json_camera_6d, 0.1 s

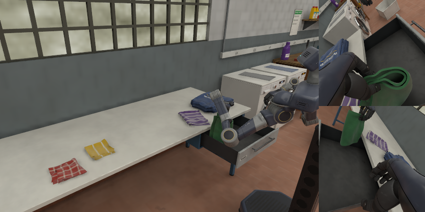R 895 -11 1742, -21 90 38, -98 -17 -13, 51, tips 14 14 125, 21 80 126, 4 80 126, -13 80 122, -27 82 109. L 468 83 1564, 5 89 44, -70 35 -62, 4, tips 18 -33 125, 21 -54 127, 4 -52 125, -13 -47 121, -27 -49 109. Base. Camera 1611, 0 -92 -40
{"right": {"position": [0.895, -0.011, 1.742], "rotation": [0.055, 0.395, -0.917, -0.976, -0.171, -0.133], "gripper": 0.051, "thumb": [0.014, 0.014, 0.125], "index": [0.021, 0.080, 0.126], "middle": [0.004, 0.080, 0.126], "ring": [-0.013, 0.080, 0.122], "little": [-0.027, 0.082, 0.109]}, "left": {"position": [0.468, 0.083, 1.564], "rotation": [0.709, 0.282, -0.647, -0.704, 0.346, -0.620], "gripper": 0.004, "thumb": [0.018, -0.033, 0.125], "index": [0.021, -0.054, 0.127], "middle": [0.004, -0.052, 0.125], "ring": [-0.013, -0.047, 0.121], "little": [-0.027, -0.049, 0.109]}, "base": [0.000, 0.000, 0.000]}

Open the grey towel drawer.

{"right": {"position": [0.895, -0.011, 1.742], "rotation": [0.055, 0.395, -0.917, -0.976, -0.171, -0.132], "gripper": 0.051, "thumb": [0.015, 0.014, 0.125], "index": [0.021, 0.079, 0.126], "middle": [0.004, 0.080, 0.126], "ring": [-0.013, 0.080, 0.122], "little": [-0.027, 0.081, 0.109]}, "left": {"position": [0.468, 0.106, 1.577], "rotation": [0.641, 0.310, -0.702, -0.766, 0.305, -0.565], "gripper": 0.000, "thumb": [0.017, -0.059, 0.115], "index": [0.020, -0.039, 0.121], "middle": [0.004, -0.047, 0.122], "ring": [-0.013, -0.047, 0.121], "little": [-0.027, -0.049, 0.109]}, "base": [0.000, 0.000, 0.000]}
